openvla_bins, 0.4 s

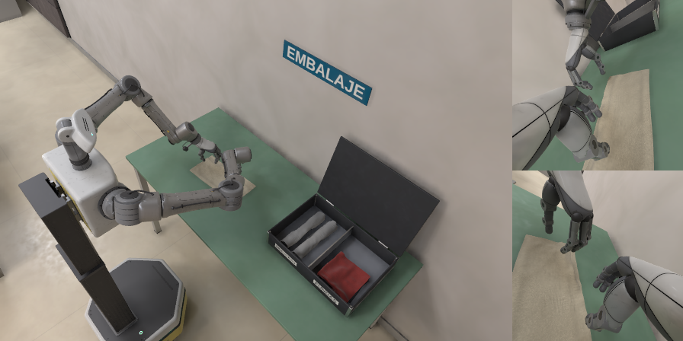R -96 -18 2022, 0 66 75, -16 -74 65, 50, tips 13 18 134, 25 83 136, 6 84 135, -11 85 132. L -254 -57 2051, -2 64 77, -100 -3 0, 49, tips 13 -18 134, 25 -84 136, 6 -84 135, -11 -84 131. Base. Camera 1603, 2 -67 -75

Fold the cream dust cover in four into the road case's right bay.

113 126 144 130 97 93 124 128 128 128 128 128 128 128 128 128 128 128 128 134 153 120 128 162 162 121 128 128 128 128 128 128 128 128 128 128 128 128 128 128 128
